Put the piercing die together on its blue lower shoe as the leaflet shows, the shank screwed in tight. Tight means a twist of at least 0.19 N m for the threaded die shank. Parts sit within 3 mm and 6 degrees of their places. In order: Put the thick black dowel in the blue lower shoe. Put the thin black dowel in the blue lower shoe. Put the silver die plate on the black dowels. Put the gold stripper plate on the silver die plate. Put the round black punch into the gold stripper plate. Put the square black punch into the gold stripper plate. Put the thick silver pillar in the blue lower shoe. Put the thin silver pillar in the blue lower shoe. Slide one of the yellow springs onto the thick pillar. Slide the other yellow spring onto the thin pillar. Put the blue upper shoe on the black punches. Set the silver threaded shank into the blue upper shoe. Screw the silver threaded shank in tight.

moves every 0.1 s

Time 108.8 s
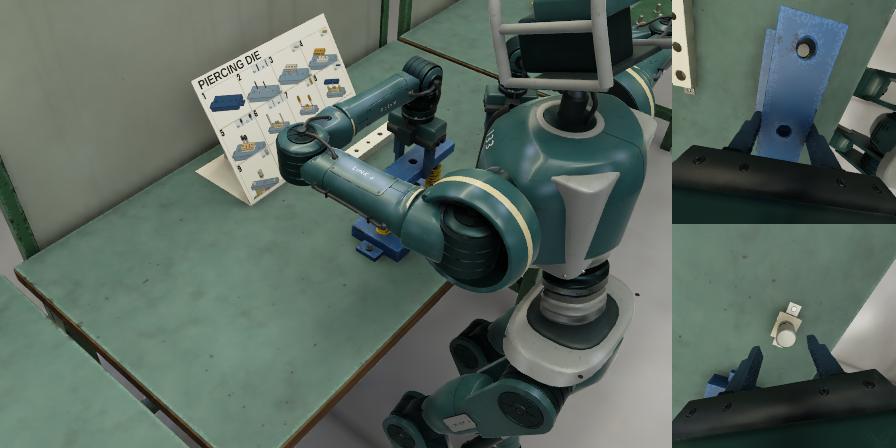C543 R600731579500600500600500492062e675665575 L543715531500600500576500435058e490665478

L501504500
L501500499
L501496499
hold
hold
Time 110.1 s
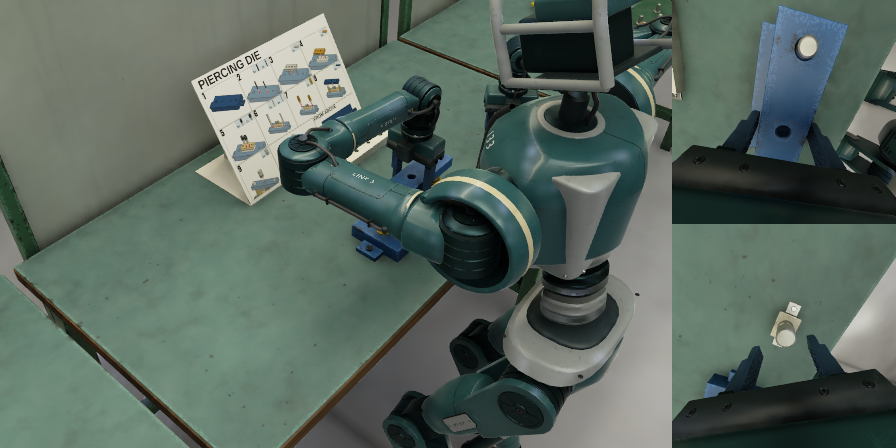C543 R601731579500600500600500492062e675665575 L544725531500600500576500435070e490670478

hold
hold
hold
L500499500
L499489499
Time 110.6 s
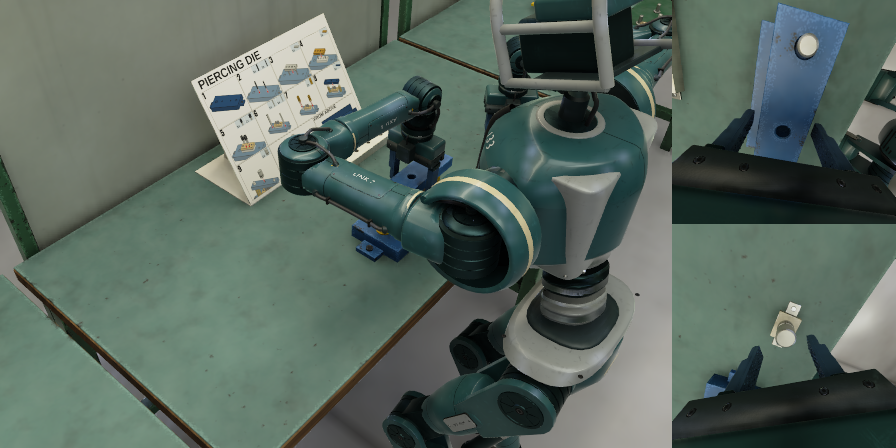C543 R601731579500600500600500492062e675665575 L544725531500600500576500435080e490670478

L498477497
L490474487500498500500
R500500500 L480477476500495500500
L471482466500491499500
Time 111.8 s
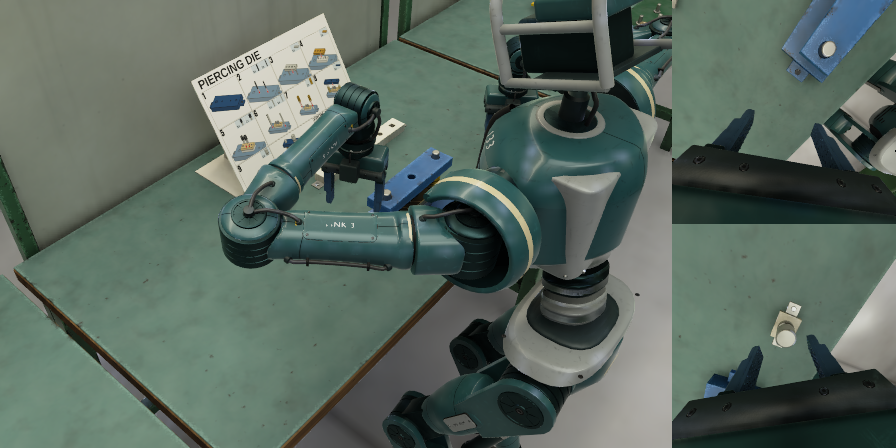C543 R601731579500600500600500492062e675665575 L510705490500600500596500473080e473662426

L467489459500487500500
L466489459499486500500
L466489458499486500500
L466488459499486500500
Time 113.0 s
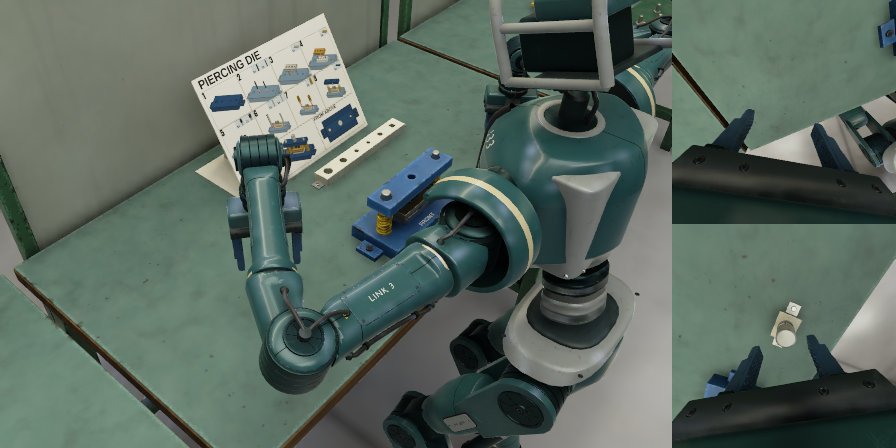C543 R601731579500600500600500492062e675665575 L476699449500600500599500517080e492664378

hold
R500501500
R501508501501498500500
R502517501501497500500
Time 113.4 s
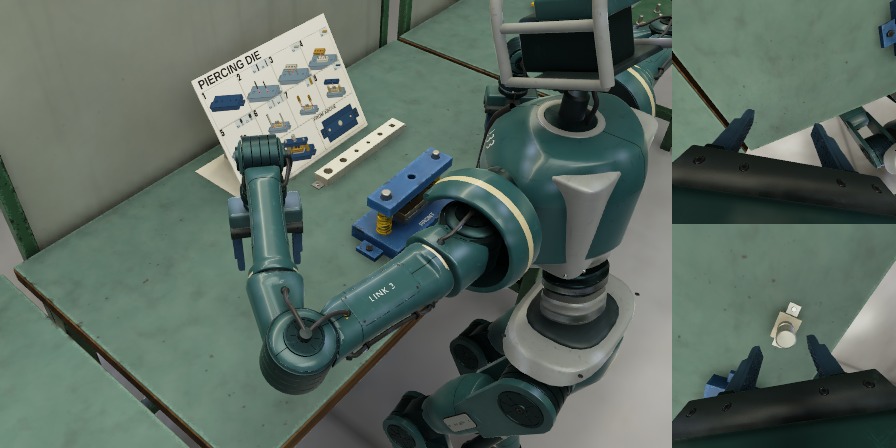C543 R601731579500600500600500493062e675665576 L476699449500600500599500517080e492664378

R502520501500498500500
R501519501
R500519500
R499516500500500500461
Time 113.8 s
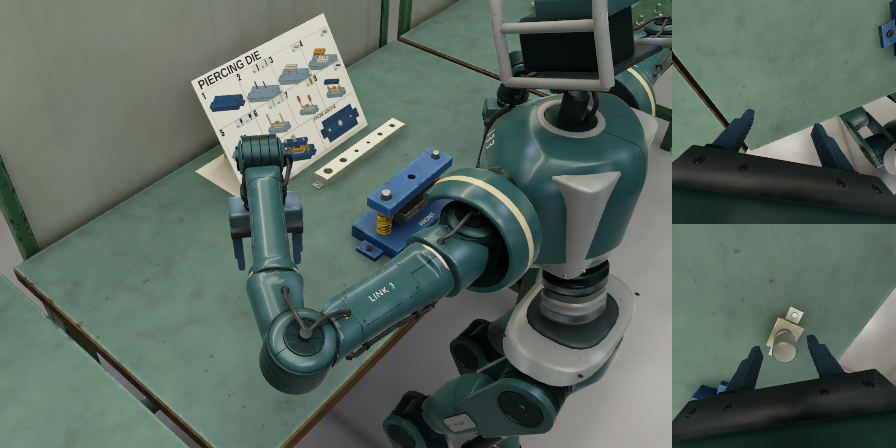C543 R601741580500600500600500495062e674666577 L476699449500600500599500517080e492664378

R500510500
hold
hold
hold
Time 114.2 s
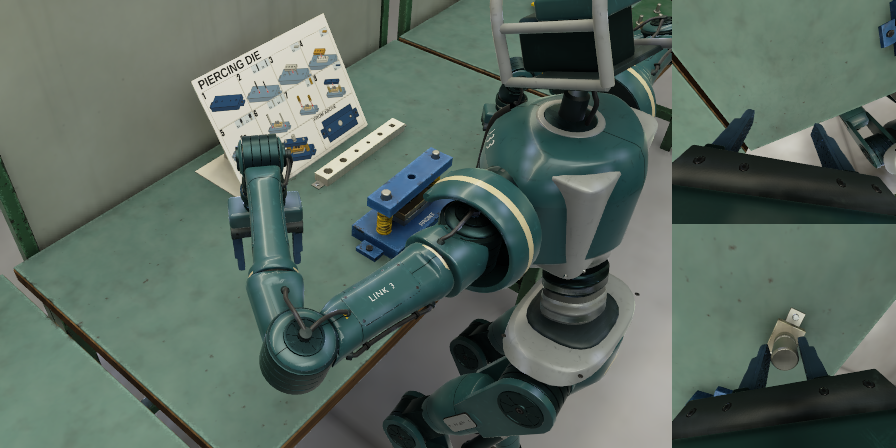C543 R601743580500600500600500495039e673666577 L476699449500600500599500517080e492664378

hold
hold
hold
R500498500
R500487500
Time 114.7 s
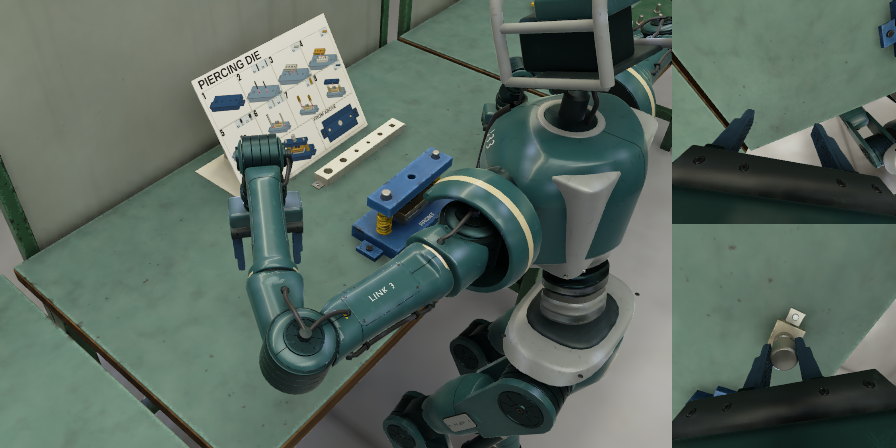C543 R601743579500600500600500495031e673666577 L476699449500600500599500517080e492664378

R496475499500497500500
R481471498499486500500
R465473497499475500500
R455474496499470500500e458508528
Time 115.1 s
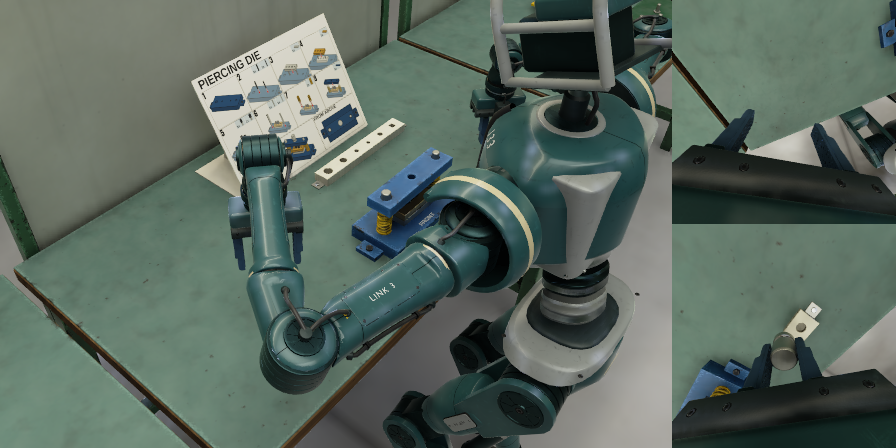C543 R591731579500600499598500520031e668667581 L476699449500600500599500517080e492664378

R454474493498468499500
R455473491499467499500
R456473489499467499500
R457472486499468500500
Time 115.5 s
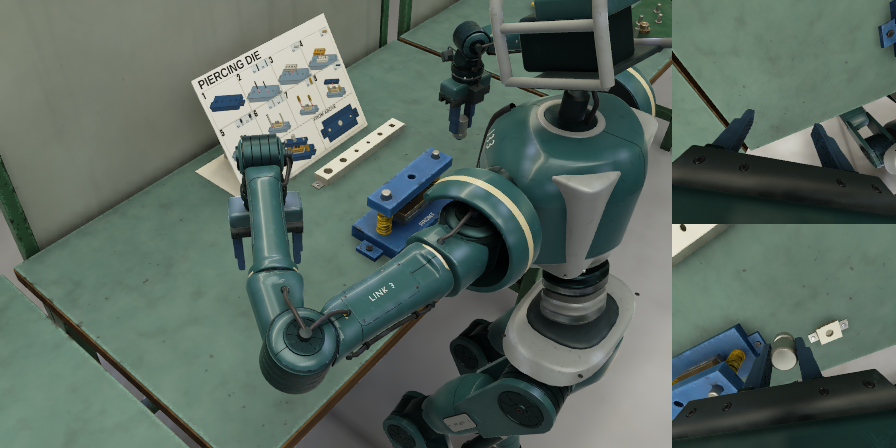C543 R572720575503600497576500564031e647669591 L476699449500600500599500517080e492664378

R459472482500468500500
R463473476500468500500
R466474471500468500500e451489504
R471476465500468501500e454486499
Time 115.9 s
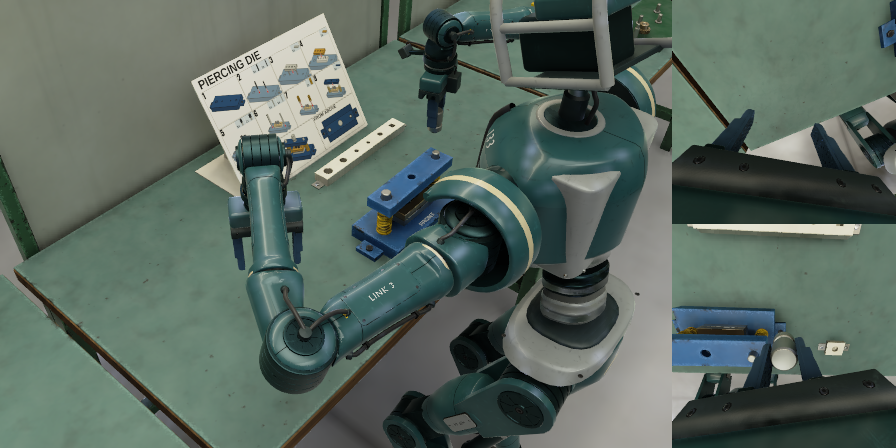C543 R557710565504600498543500590031e624666594 L476699449500600500599500517080e492664378

R476480459501468501500
R480485454501468501500
R482490451500468502500
R484495451499469502500
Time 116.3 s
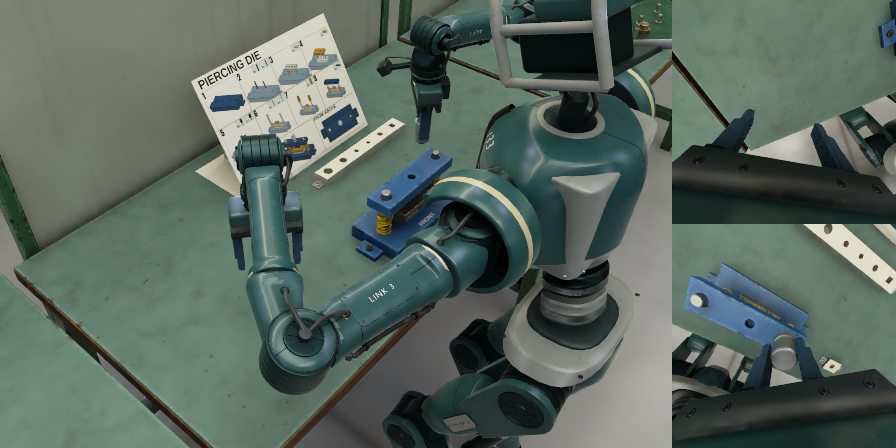C543 R547703543502600501490499599031e605662591 L476699449500600500599500517080e492664378

R486500453499470501500
R490510467499479501500
R494517482500489501500
R498513494500496501500
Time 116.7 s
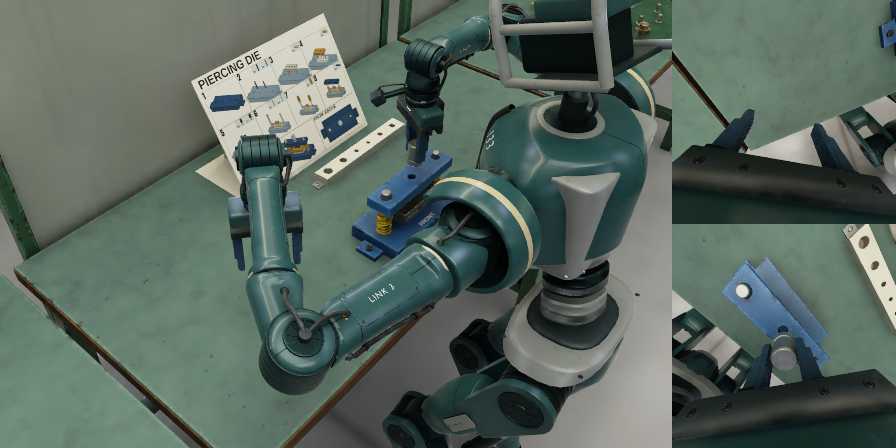C543 R544707531500600501464500593031e592664587 L476699449500600500599500517080e492664378

R500504498
R500500499499500500500
hold
R500499501500500500500
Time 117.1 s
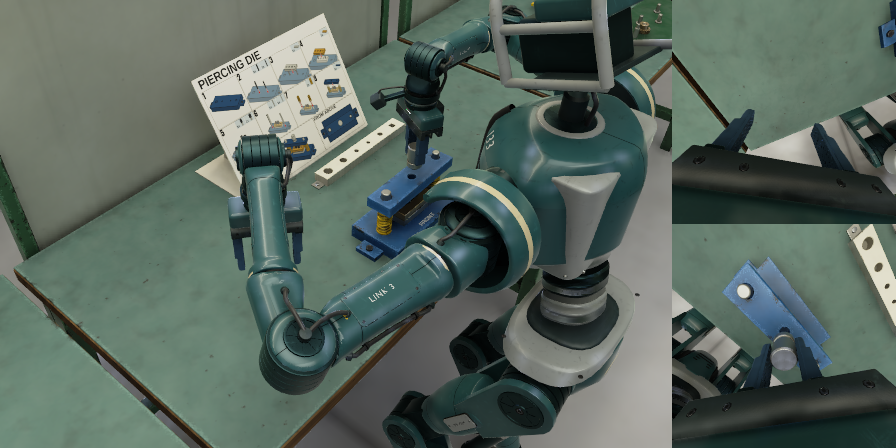C543 R544708531500600500463500593031e592665587 L476699449500600500599500517080e492664378

hold
R500499500
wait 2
R500501500500495500500
R500502500500490500500
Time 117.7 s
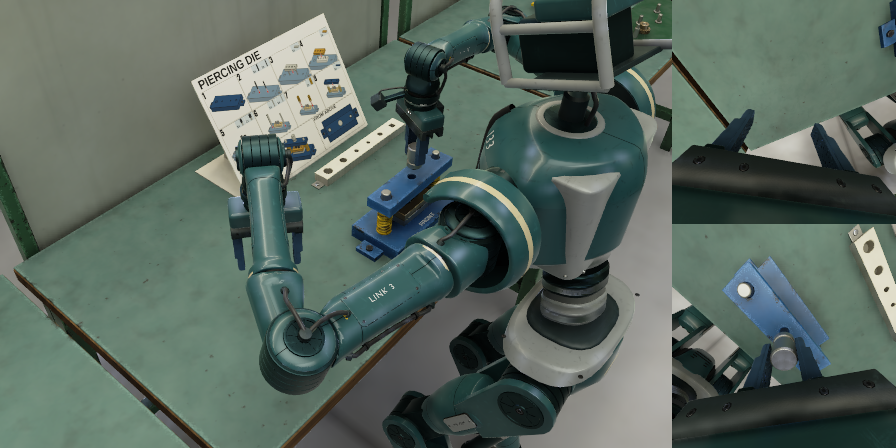C543 R543708531500600500458500591031e592665587 L476699449500600500599500517080e492664378

R499503500500489500500
R499503500500489500500
R499503499500489500500
R499504499500489500500
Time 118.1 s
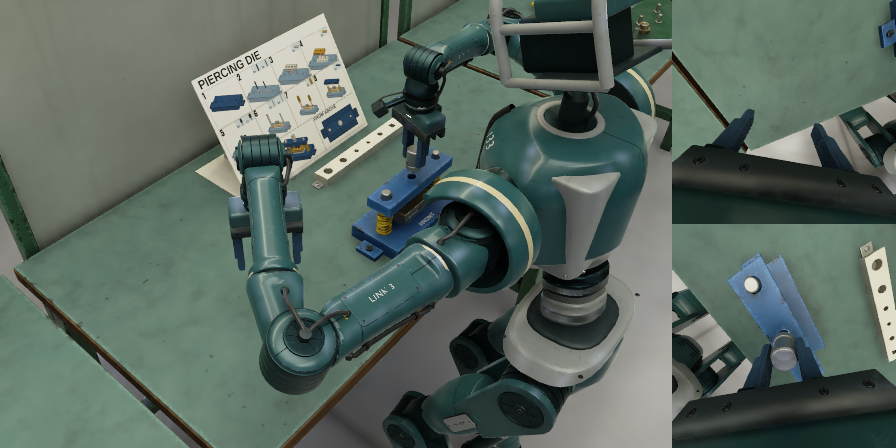C543 R543710531500600500446500584031e592667587 L476699449500600500599500517080e492664378

R500505500500492500500
R500507500500496500500
R500508500
R500508500
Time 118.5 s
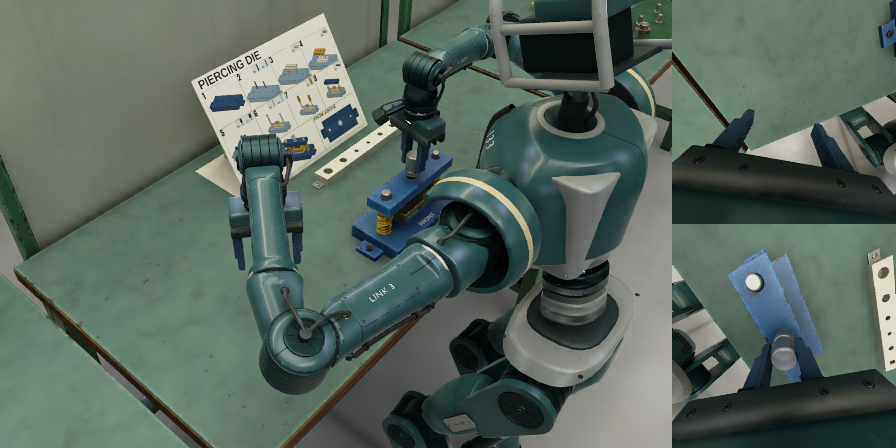C543 R543714531500600500439500579031e592669587 L476699449500600500599500517080e492664378

hold
R501501500
hold
hold
R500500500500523500500e500497500
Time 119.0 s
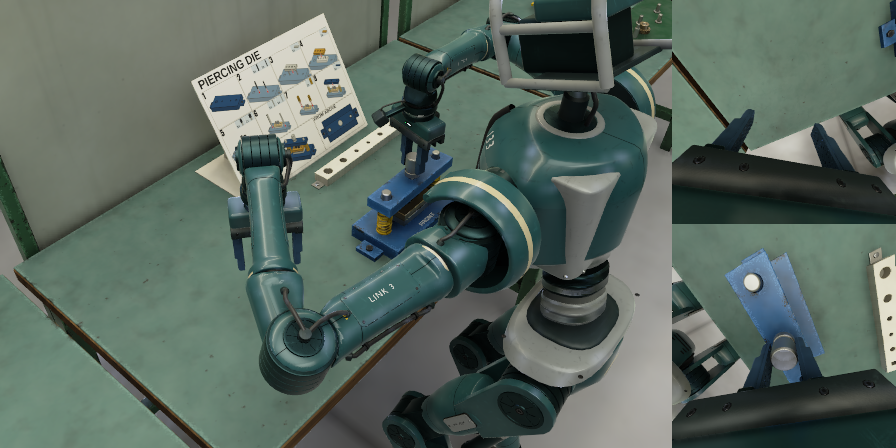C543 R543714531500600500442500582031e592669587 L476699449500600500599500517080e492664378

R500500500500546500500
R500500500500556500500
R500500499500558500500
R500500499500560500500
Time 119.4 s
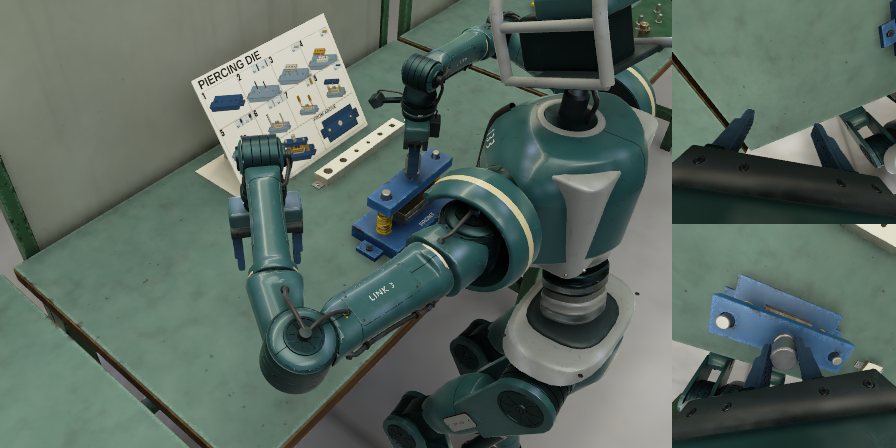C543 R543714531500600500523500597031e592669587 L476700449500600500599500517080e492664378

R500500499500561500500
R500500499500560500500
R500500499500560500500e499496500
R499501499500560500500 Le500500500
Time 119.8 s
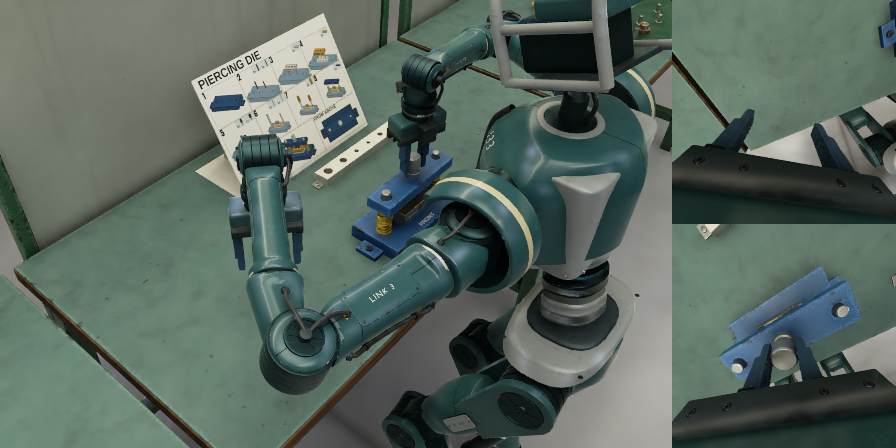C543 R543714531500600500585500553031e592668587 L476699449500600500599500517080e492664378

R499501500500560500500
R499501500500560501500
R499501500500560501500
R499501500500560501500
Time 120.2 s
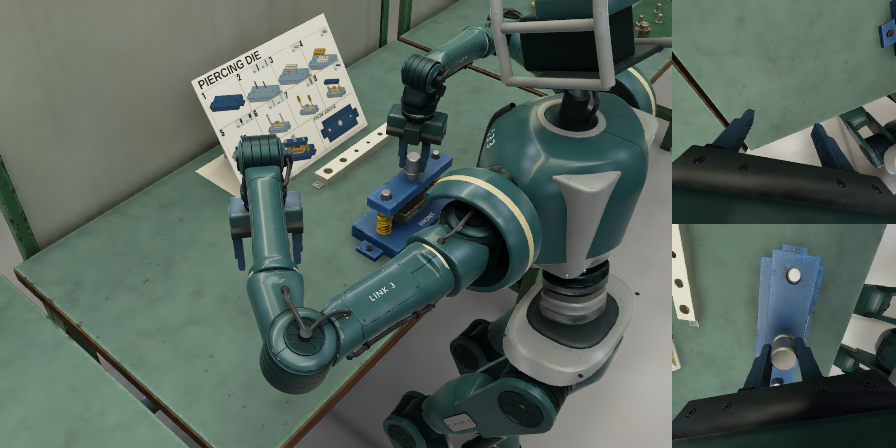C543 R543714531500600500590500457031e592667587 L476699449500600500599500517080e492663378

R499501500500561501500
R499501500500561501500
R499501500500560501500
R499501501500561501500
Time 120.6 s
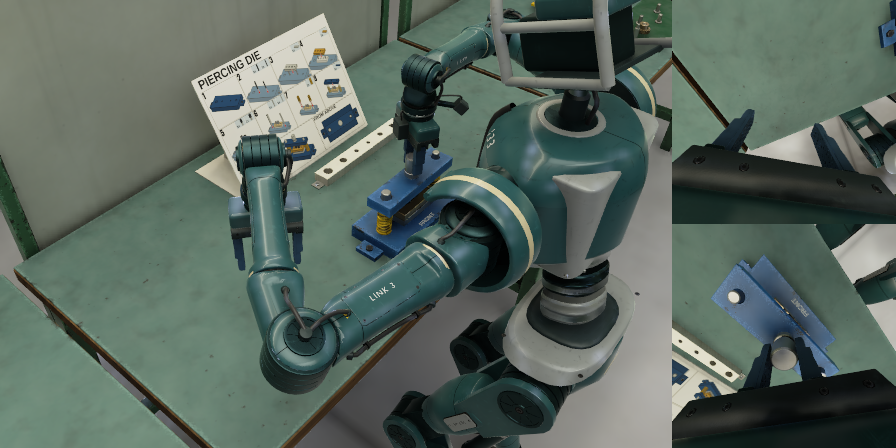C543 R543714531501600500522500402031e592667587 L476699449500600500599500517080e492664378

R500501501500560501500
R500501501500560501500
R500501501500561501500
R500501501500561501500
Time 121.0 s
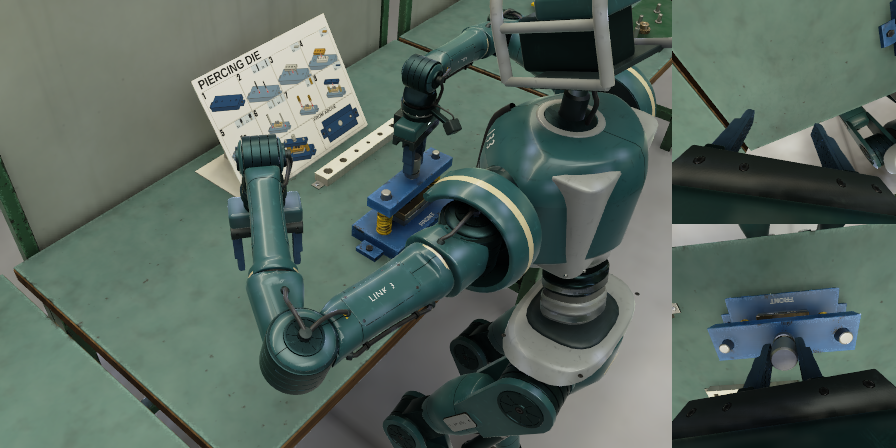C543 R543715531500600500437500422031e593667587 L476699449500600500599500517080e492664378

R500501501500560500500
R500501501500560500500
R501501500500560500500e500497500
R501501500500558500500
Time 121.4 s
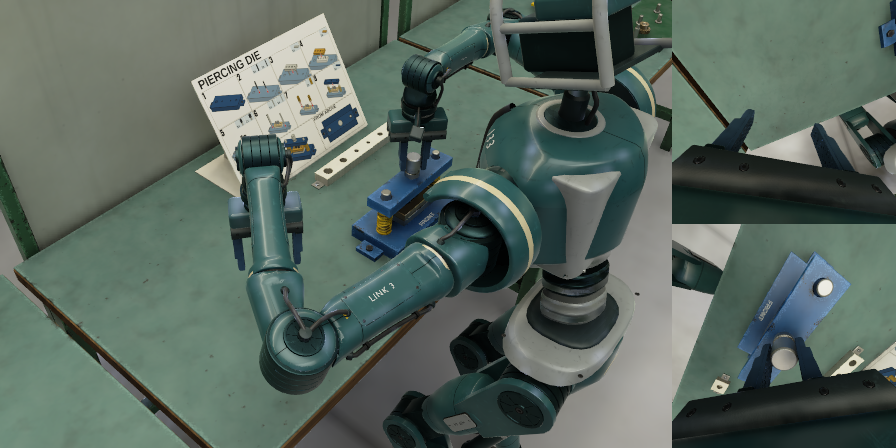C543 R543715531500600500401500489031e592667587 L476699449500600500599500517080e492664378

R501501500500553500500
R501501500500533500500
hold
hold
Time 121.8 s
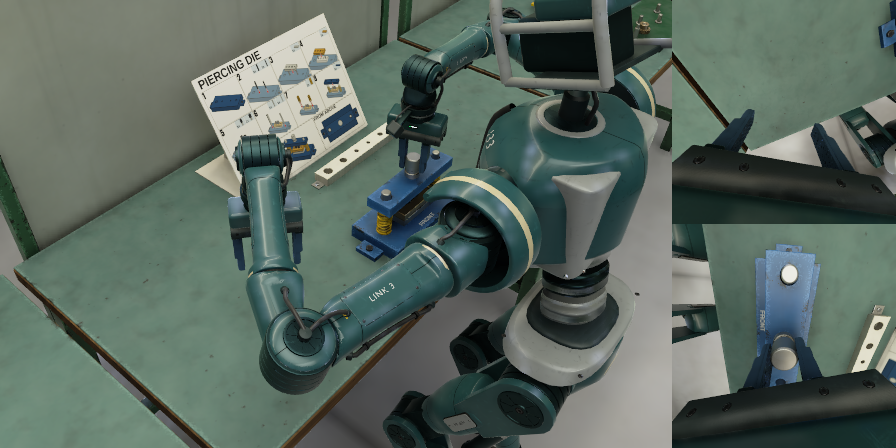C543 R543715531500600500408500539031e592666587 L476699449500600500599500517080e492664378

hold
R501502500500500500517
hold
hold
hold
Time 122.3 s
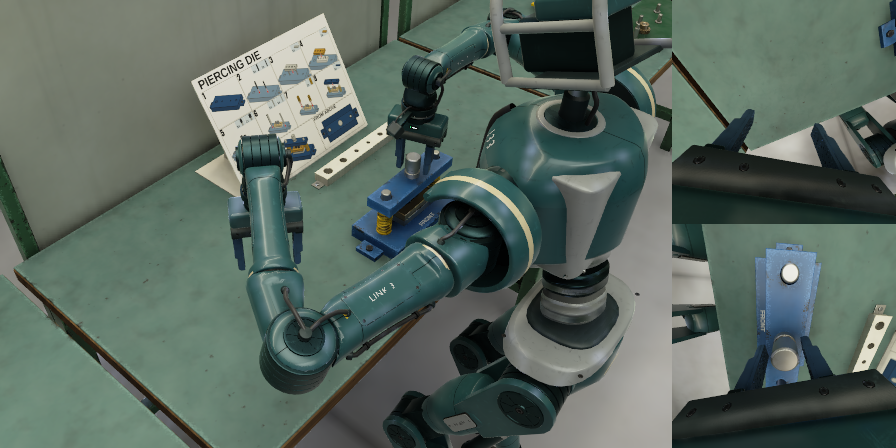C543 R543715531500600500408500539048e593667587 L476699449500600500599500517080e492664378

hold
hold
R500500500500486500500
R500500500500462500500
R500500500500446500500
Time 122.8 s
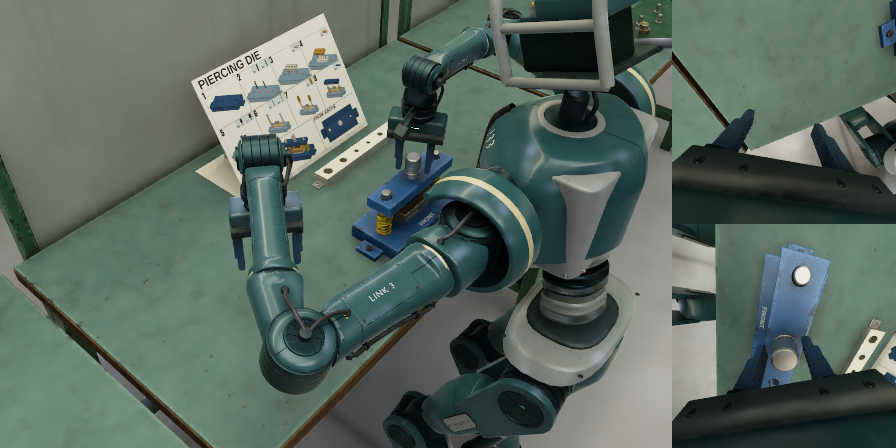C543 R543715531500600500401500514048e593667587 L476699449500600500599500517080e492664378

R500500500500441500500
R500500500500440500500
R499499500501439500500e499496500
R499499500501439500500
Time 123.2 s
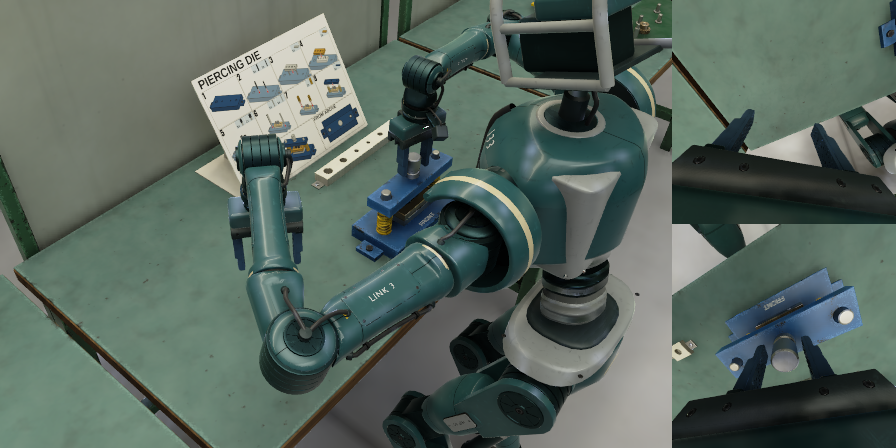C543 R543715531500600500426500432048e592667587 L476699449500600500599500517080e492664378

R500500500500440500500
R500500500500440500500
R500500500500439500500 L500500500
R500500500500440499500
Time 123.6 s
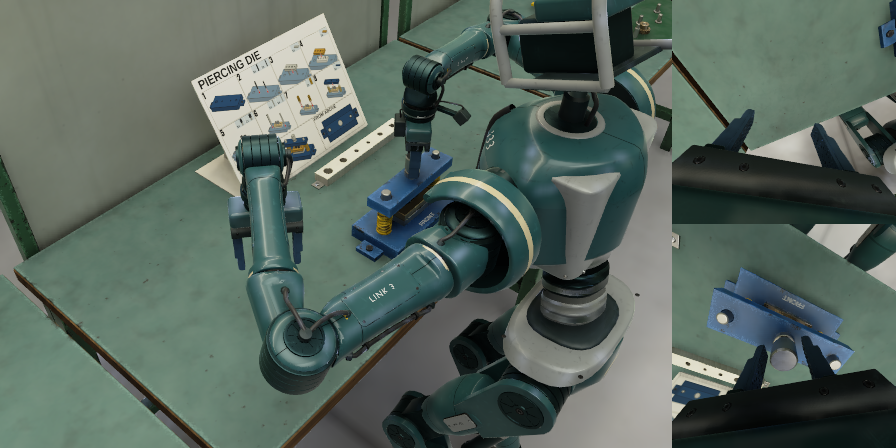C543 R543715531500600500496500400048e592668587 L476699449500600500599500517080e492664378

R500500500500440499500
R500500500500439500500
R500499500500440500500e499498499
R500499500500440500500
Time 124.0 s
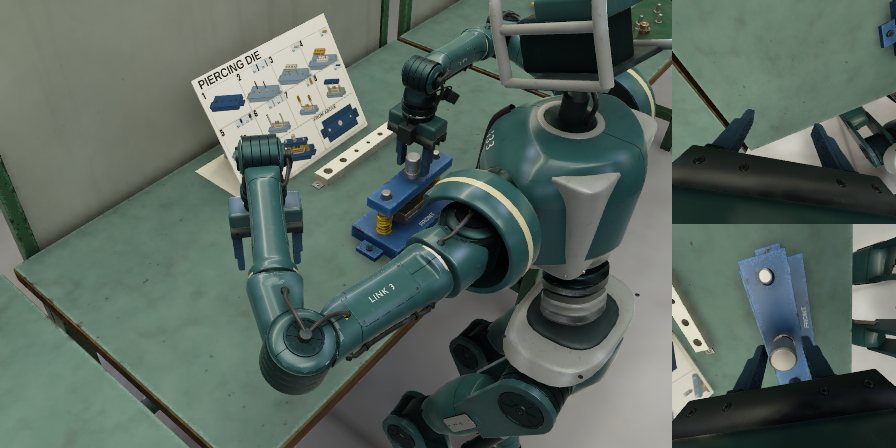C543 R543715531500600500583500444048e592668587 L476699449500600500599500517080e492664378

R499500500500440500500
R500500500500440500500
R500500500500440500500
R500500500501440500500
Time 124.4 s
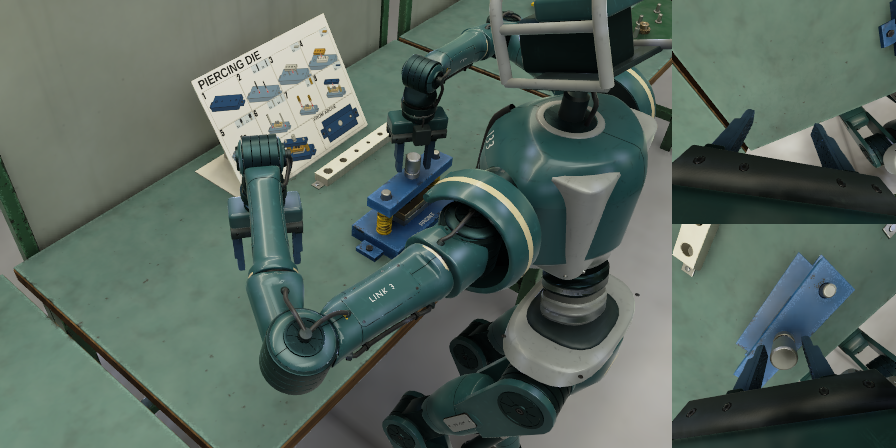C543 R543715531500600500596500530048e592669587 L476699449500600500599500517080e492664378

R500500500501440500500e501497501
R500500500500439499500
R500500501500439499500
R500500500500454500475
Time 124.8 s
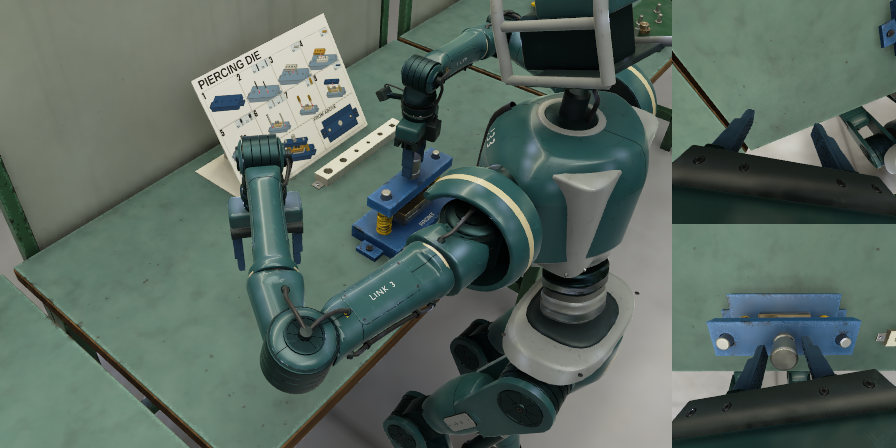C543 R543715531500600500536500593048e592668587 L476699449500600500599500517080e492663378

R499499500500477500500
hold
R500500500
hold
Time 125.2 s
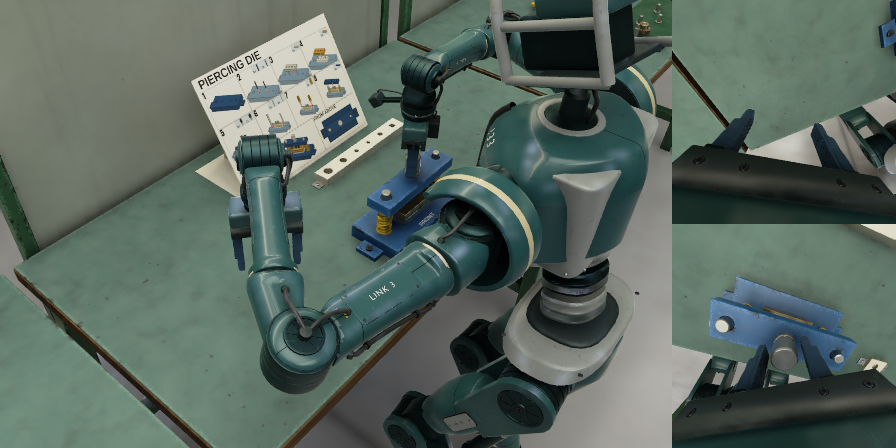C543 R543714531500600500516500599041e592668587 L476699449500600500599500517080e492663378

hold
hold
hold
R500500500500514500500
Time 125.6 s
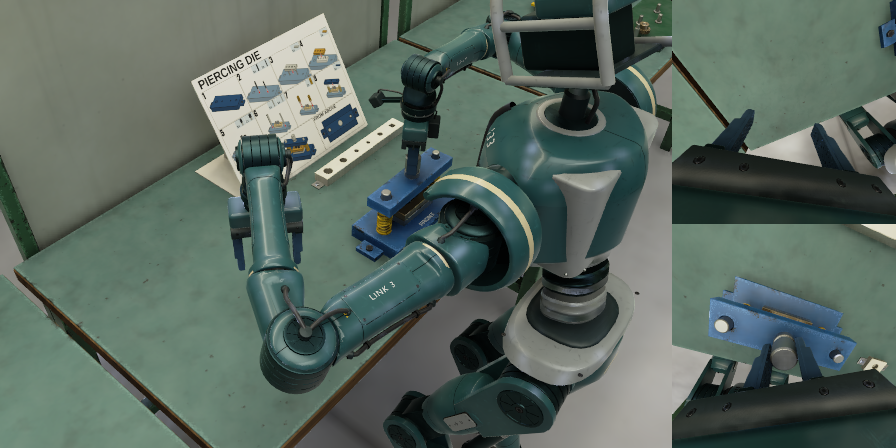C543 R543714531500600500517500599032e592668587 L476699449500600500599500517080e492663378

R500500500500537500500
R500500500500554501500
R500500499500559501500
R500500499500560501500
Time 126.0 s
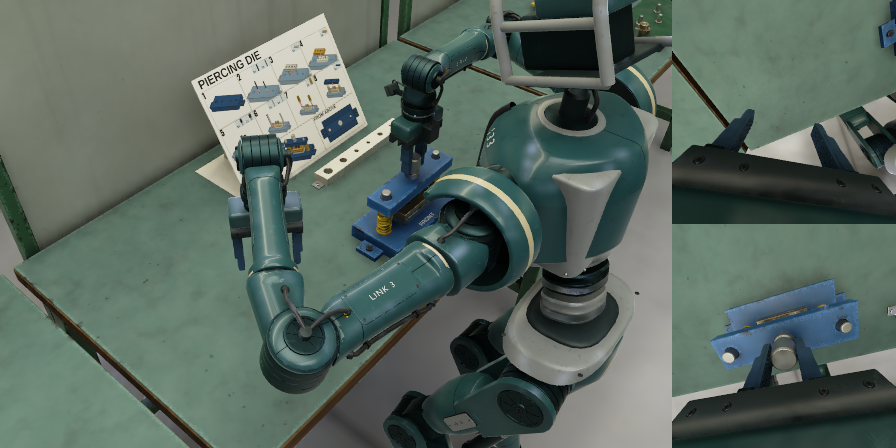C543 R543715531500600500576500565032e592668587 L476699449500600500599500517080e492663378

R500500499500560501500
R499500499500560501500e500497500
R499500500500561501500
R499500499500561501500
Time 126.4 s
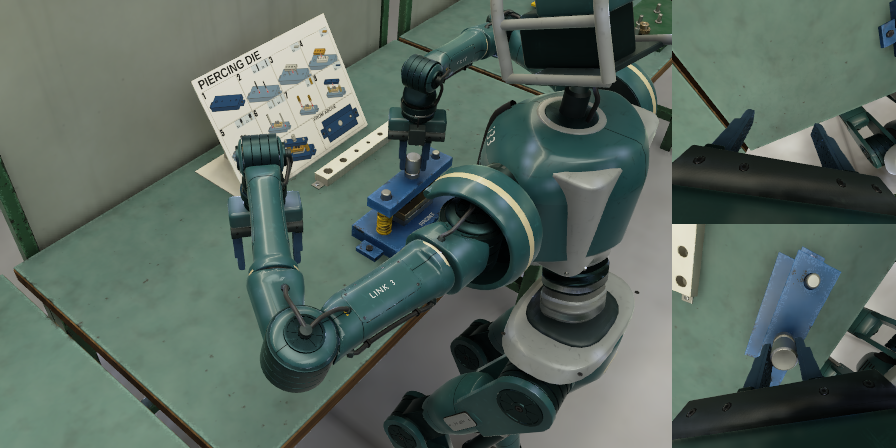C543 R543715531501600500598499481032e592668587 L476699449500600500599500517080e492662378

R499500499500561501500
R499500499500561501500
R499500499501560501500e500496501
R499500499501560501500
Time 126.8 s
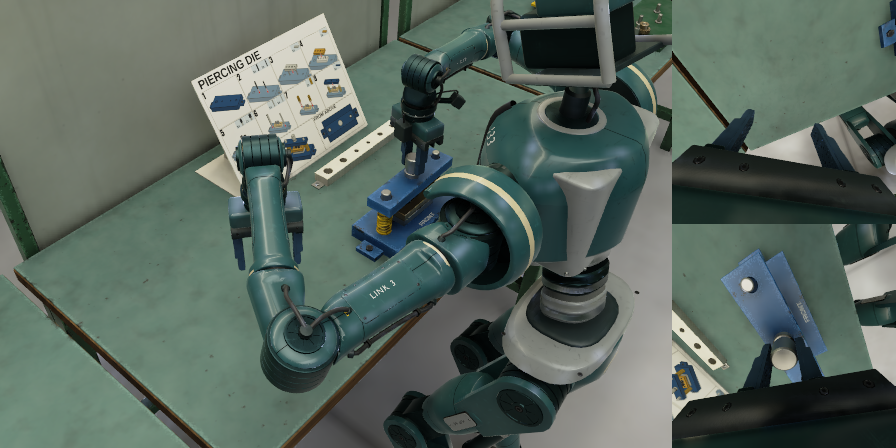C543 R543715531501600500547499411032e592668587 L476699449500600500599500517080e492663378

R499500500501561501500
R499500500501560501500
R499500500501560501500
R499500500501560501500
